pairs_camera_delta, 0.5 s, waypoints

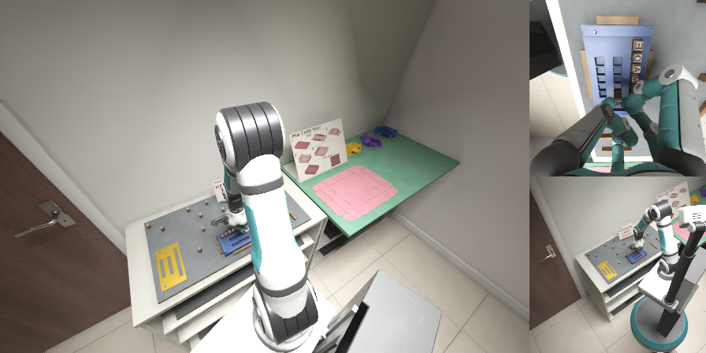R -111 231 884, 1 72 69, 39 -64 66, 29, tips 0 28 100, 25 -8 109, 8 8 146, -16 22 108, -10 -5 146. Base. Camera 854, 0 -74 -67

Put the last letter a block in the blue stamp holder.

position x=+0 y=+18 z=+17 rotation rx=-0.6 ry=+2.1 rz=+1.2 grip=-15 thumb thumb_x=+0 thumb_y=+0 thumb_z=+0 index index_x=+0 index_y=+1 index_z=+1 middle middle_x=-7 middle_y=-6 middle_z=-5 ring ring_x=+0 ring_y=+0 ring_z=+0 little little_x=+8 little_y=+5 little_z=-5 | base forward=+0 left=+0 turn_left=+0.0
